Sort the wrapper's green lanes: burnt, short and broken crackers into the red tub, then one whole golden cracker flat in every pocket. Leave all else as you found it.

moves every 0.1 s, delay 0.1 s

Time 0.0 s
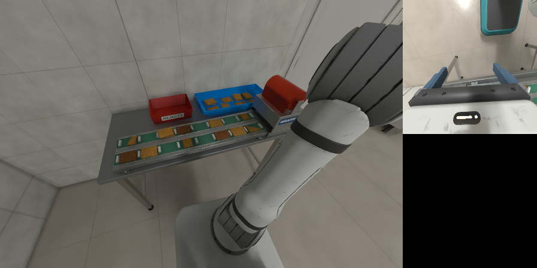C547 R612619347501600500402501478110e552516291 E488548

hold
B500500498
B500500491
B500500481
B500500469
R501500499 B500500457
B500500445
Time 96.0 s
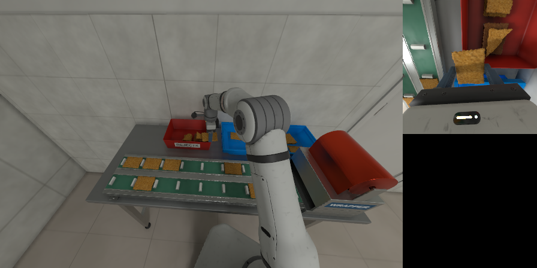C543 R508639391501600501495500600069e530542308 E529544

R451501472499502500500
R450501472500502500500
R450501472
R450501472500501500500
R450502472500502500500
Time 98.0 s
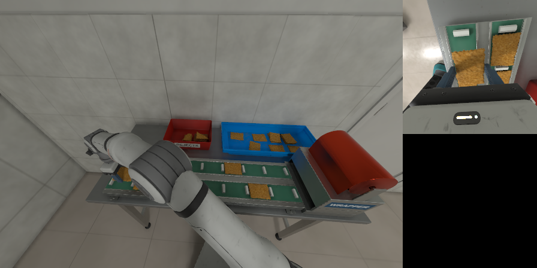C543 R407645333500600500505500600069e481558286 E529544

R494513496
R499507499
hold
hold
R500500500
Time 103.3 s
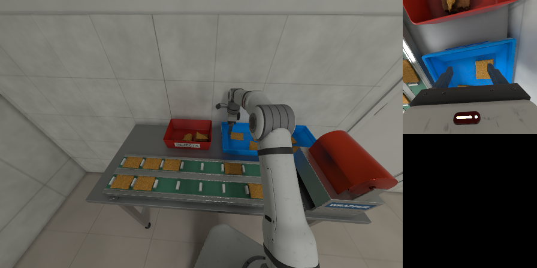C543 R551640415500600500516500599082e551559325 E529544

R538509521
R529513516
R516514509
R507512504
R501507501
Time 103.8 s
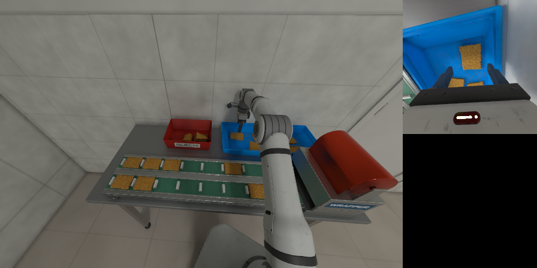C543 R564646422500600500517500599082e558571332 E529544

R500502500
hold
hold
hold
R500506500
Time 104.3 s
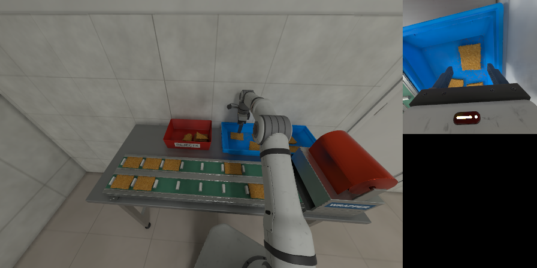C543 R564647423500600500517500599082e558571332 E529544

R500515500
R501526501
R501532501
R500532500
R500526500500500500497
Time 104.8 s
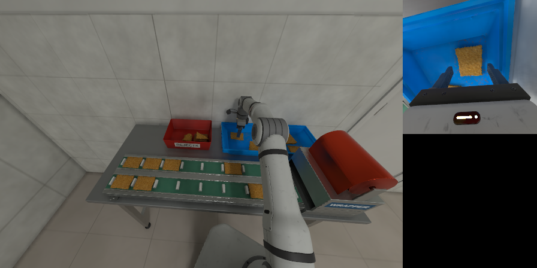C543 R564660423500600500517500599082e558576334 E529544

R500518500
R500512500
R500506500501500500497
hold
R500499500500500500497
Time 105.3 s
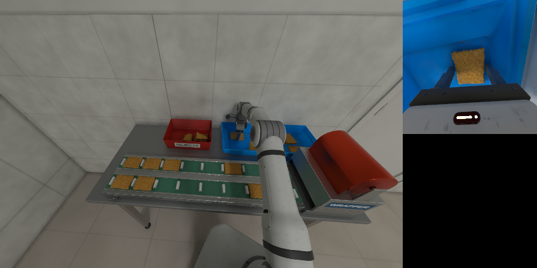C543 R564666423500600500517500599076e558578335 E529544

hold
R500500499500500500497
hold
R500499500500500500497
hold
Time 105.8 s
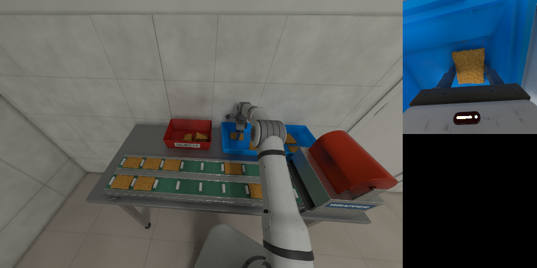C543 R564666423500600500517500599070e558578335 E529544

hold
R500492499
R499483499
R498468498
R495458496
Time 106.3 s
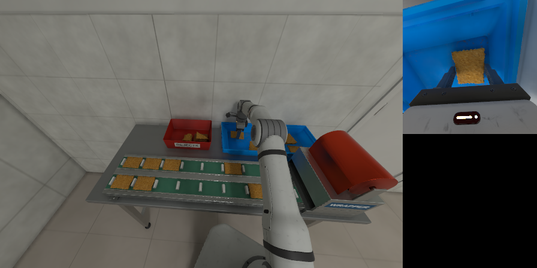C543 R564661423500600500517500599069e558577334 E529544

R488453489500499500500
R480455482
R471464474500499500500
R464476468500499500500
R460488465
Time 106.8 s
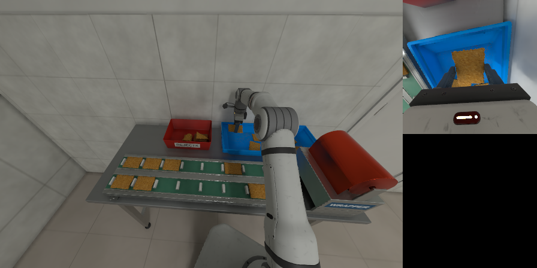C543 R554640414500600501515499599069e554559325 E529544

R458496463499499500500
R458501463499498500500
R459502463
R459502462500499500500
R459501462
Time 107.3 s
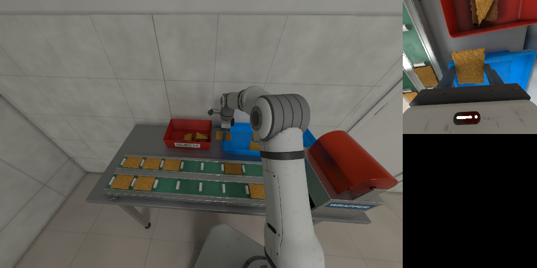C543 R532639394500600500513500599069e544543312 E529544

R458501463499499500500
R458502463
R459503463500499500500
R459502463500498501500
R459501463
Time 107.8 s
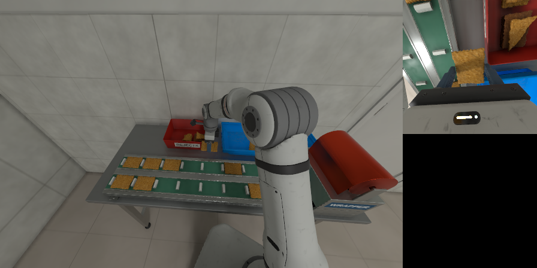C543 R508640372500600501510499599069e533533297 E529544

R458502463
R458502463500499500500
R458502463
R459502463499499500500
R459502463499499500500
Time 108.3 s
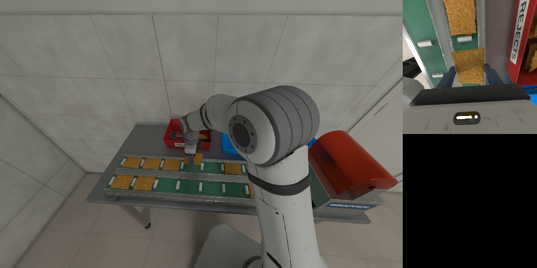C543 R486642352500600500509500600069e524529287 E529544

R459502463
R459503464500499501500
R460506465500498501500
R463509467
R470512473
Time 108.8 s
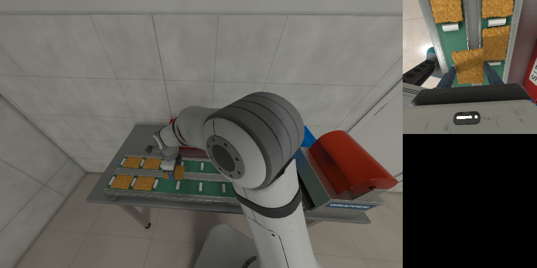C543 R465644333500600501507499600069e515529280 E529544

R478514480
R487514489
R495512495
R499507499
hold
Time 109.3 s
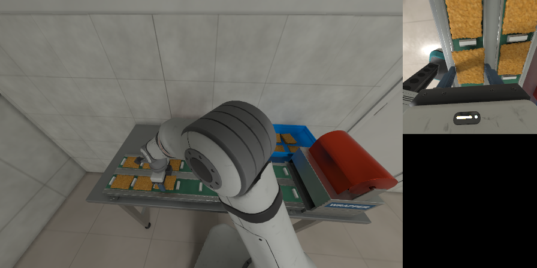C543 R458651327500600500506500600069e510531280 E529544

hold
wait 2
R501505500
R501510500
R501513500
R500512500
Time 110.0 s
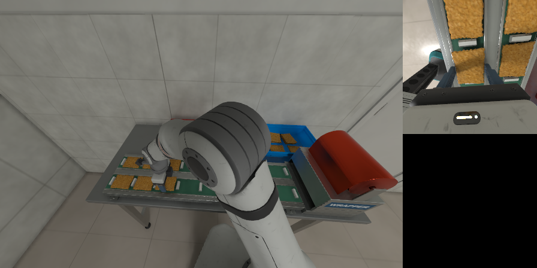C543 R458654327500600500506500600069e509533281 E529544

R500509500
R500505500500500500513
R500502500
hold
hold
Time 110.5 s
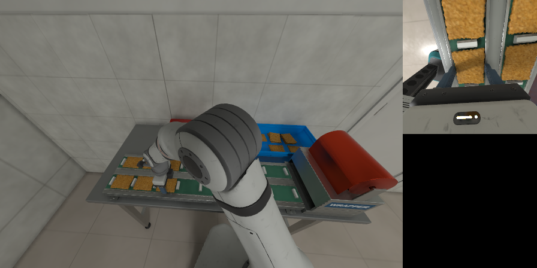C543 R458657327500600500507500600079e507534282 E529544

hold
hold
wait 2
R500492501
R503485502500499500500
R517483509500496500500
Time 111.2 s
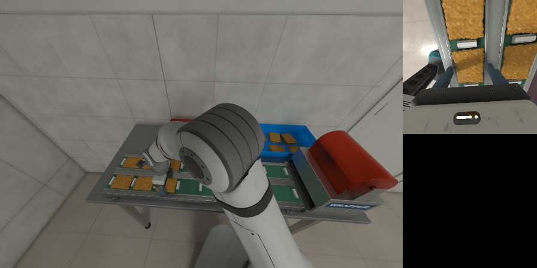C543 R458655328500600500506500600082e508533282 E529544

R533486516500493500500
R544490523500489500500
R548493525500486500500
R549496526500485500500
R549497526500486499500
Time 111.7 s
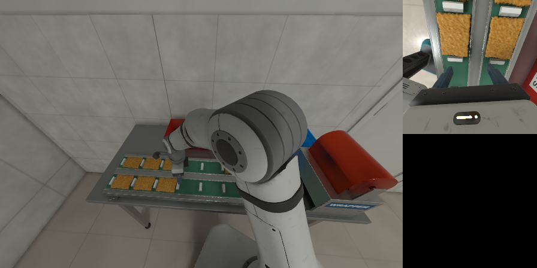C543 R481649339499600500485500599082e521528283 E529544

R549497525500486499500
R549497525500485500500
R550497526500485500500
R550497526500485499500
R549497526500485499500
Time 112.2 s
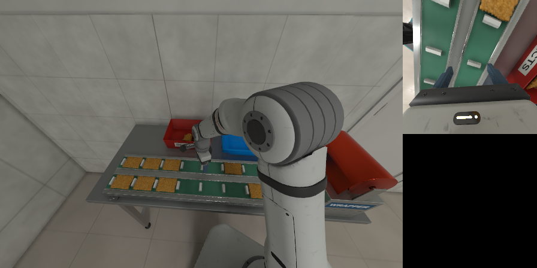C543 R504648352499600500462500592082e531527288 E529544

R549497526500485500500
R549498526500486500500
R549498526501486500500
R549498526501485499500
R549497526500485499500
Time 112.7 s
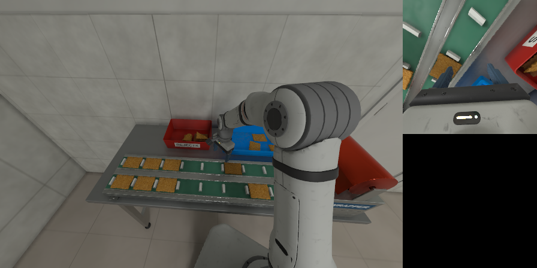C543 R531646366499600500439499579082e542529294 E529544

R549497526500485500500
R549498526500485500500
R550497526501485499500
R549497526500486499500
R549498525500486500500
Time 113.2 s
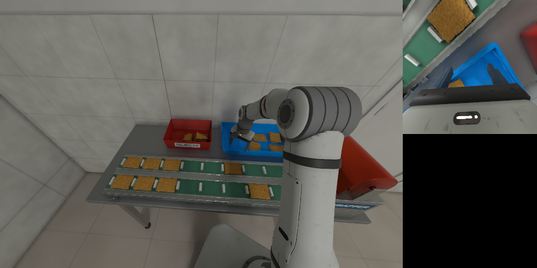C543 R560645381500600500418500557082e555536304 E529544

R549498526500485500500
R548499525501486500500
R544500523501487500500
R538502520500490499500
R530503516500493499500
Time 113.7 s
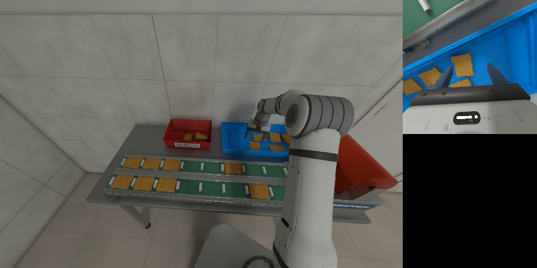C543 R583644394500600500406500535082e567545313 E529544

R519506510
R511507505501498500500
R504505502
hold
hold
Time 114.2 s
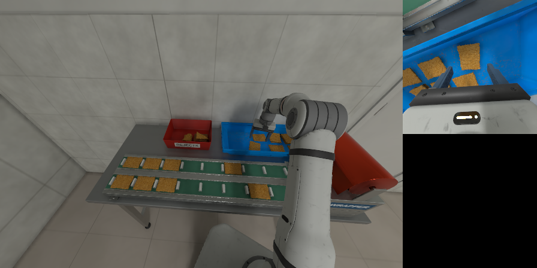C543 R589647397500600500405500532082e570549315 E529544

hold
hold
R500506500
R500515500
R500525499499499500500
R499531499
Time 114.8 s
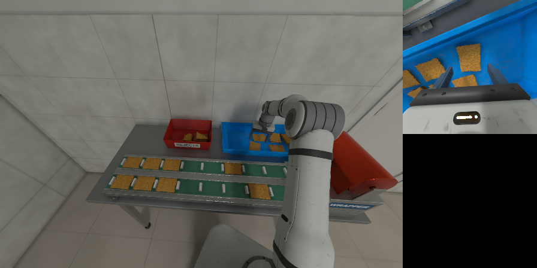C543 R589651397500600500405500531082e570550316 E529544

R499531499
R500526500501500500497
R500519500
R500512500
R500506499500500500497
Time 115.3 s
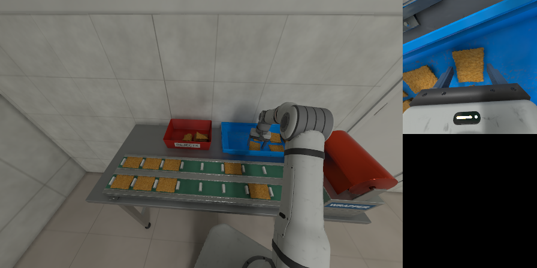C543 R589665397500600500405500531079e571556321 E529544

hold
R500500500500500500497
hold
R500500500500500500497
hold
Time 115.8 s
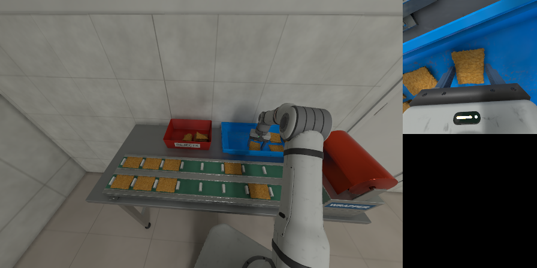C543 R589666397500600500405500531071e571557321 E529544

R500499500500500500497
hold
R500498500
R500492499
R499483499
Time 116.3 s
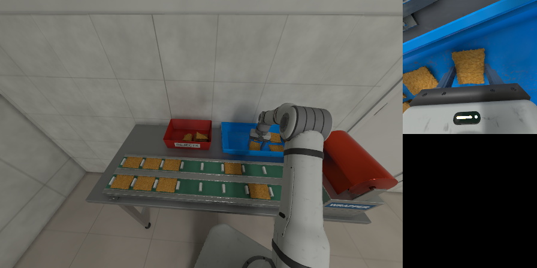C543 R589665397500600500405500531069e571556321 E529544

R497470499
R494459498500502500500
R485454494500508500500
R474456489500514500500
R462468485500518500500
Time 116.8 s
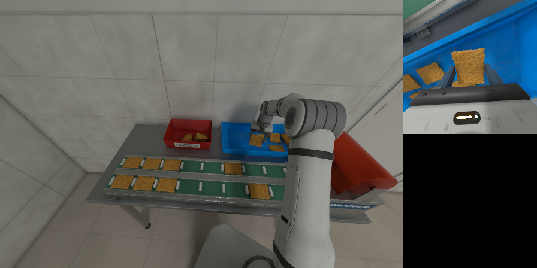C543 R583645395500600501409500541069e566545313 E529544

R455481481499519500500
R451494480499519500500
R450501479500519500500
R449505479500519500500
R449506479500519500500
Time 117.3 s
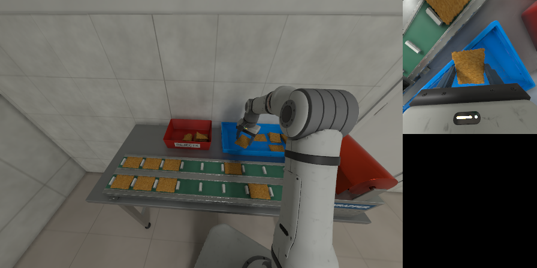C543 R557641384500600501429500570069e554535304 E529544

R449507479499518500500
R450506479500518500500
R450506479500519500500
R449506479500519501500
R449507479500519501500
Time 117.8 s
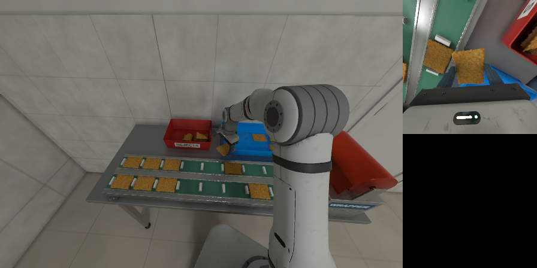C543 R533644374501600500454500589069e545532299 E529544

R450507479500519500500
R450507479500519500500
R450506479500519500500
R451506480500518501500
R454506481500517501500
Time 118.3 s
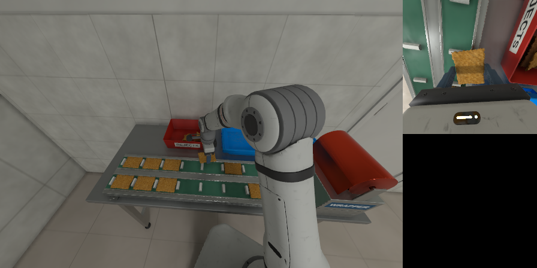C543 R503648361501600500490500599069e530531294 E529544

R461505484500514500500
R469504487500510500500
R478503491500505501500
R486502494500502501500
hold
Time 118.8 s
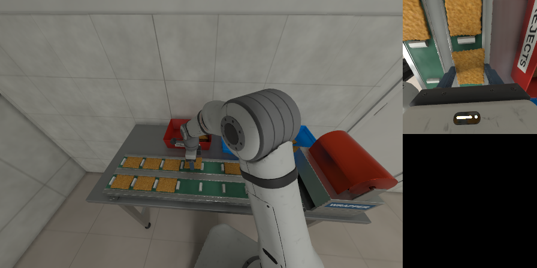C543 R488651355500600500506500600069e523533292 E529544

R498499499
R500499500
hold
hold
R500505501500501500500
R500510501
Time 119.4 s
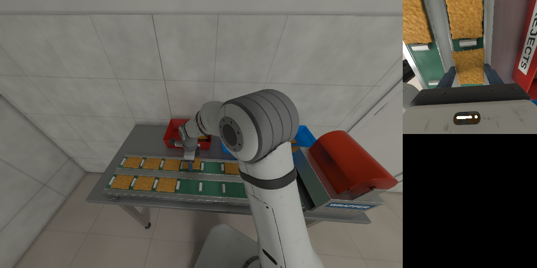C543 R488651355500600500506500600069e523532292 E529544

R500513500
R501512500
R501509500
R500506500500500500513
hold
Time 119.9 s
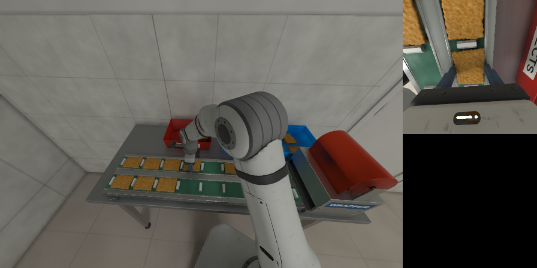C543 R488657355500600500507500600069e521535295 E529544

hold
hold
hold
hold
R500493500
R502485501
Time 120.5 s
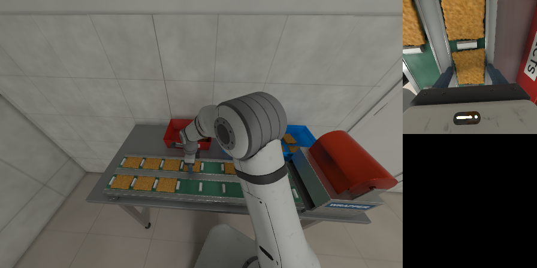C543 R488656355500600500507500600082e522535295 E529544

R514479507
R528479515
R539485522
R544490525
R547495526
